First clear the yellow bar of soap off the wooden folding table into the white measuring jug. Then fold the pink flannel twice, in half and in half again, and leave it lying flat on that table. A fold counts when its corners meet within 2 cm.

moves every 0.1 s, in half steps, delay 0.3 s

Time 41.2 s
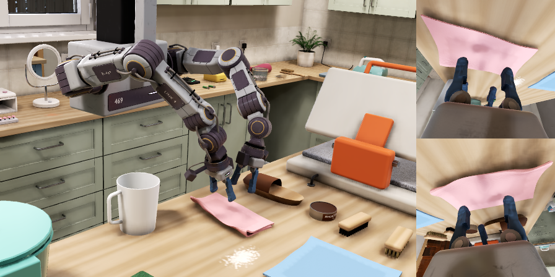C519 R520653575522596519435500576061e463558564 L534653589478596481565500424060e526570649

hold
hold
hold
R500528500500498500500 L500528500500498500500
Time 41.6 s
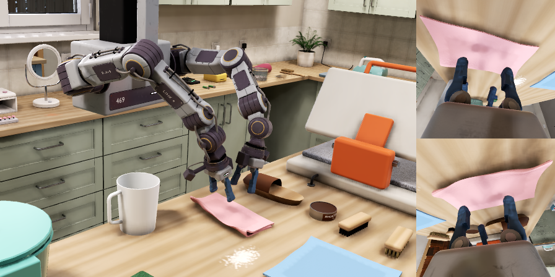C519 R520653575522596519436500577061e462558565 L534653588478596481564500423060e527570648

R500554500 L498554501
R500574500500496500500 L499576502500496500500
R500576500 L499576502500496500500
R502568499 L501568502
R500558500 L500558500
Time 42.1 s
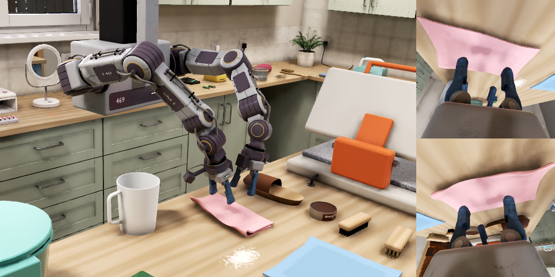C519 R520658575522596519435500576061e464563565 L534658588478596481564500424060e527575647

R500538500 L500538500
L500520500
hold
hold
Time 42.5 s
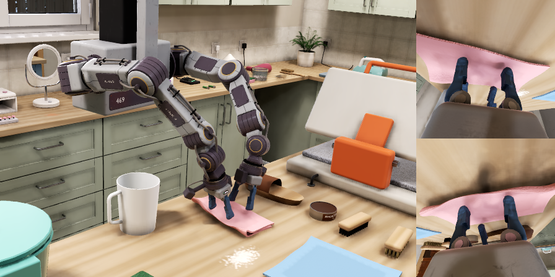C519 R520669575522596519435500576061e466571565 L534669589478596481566501425060e525582646

hold
R500502500
R500502500500500500490 L500502500500500500490
R499504498 L501502502
R499504498500500500490 L501504502500500500490
R500504500500500500490 L501504502500500500490
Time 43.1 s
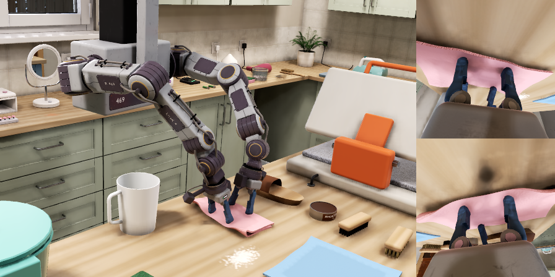C519 R520670575522596519435500576061e466572565 L534670588478596481566500425060e525583646

R498502501500500500490 L499504502500500500490
R498504501500500500490 L499504502500500500490
R498504501500500500490 L499504502500500500490
R498504501498500501490 L499504502500500500490
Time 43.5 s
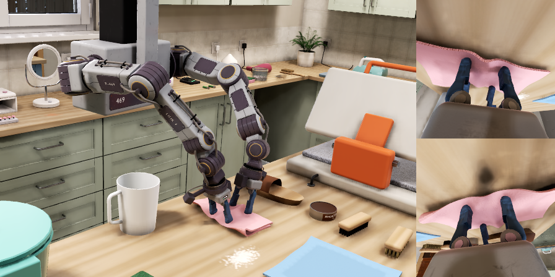C519 R520670574522596520434500575052e466572565 L534670588478596481566500425047e525583646

R498504501498500501490 L498504501500500500490
R496502501500500500490 L499504502502498499490
R496502501500500500490 L499502502502498499490
R498500501500500500490 L499500502502500499490
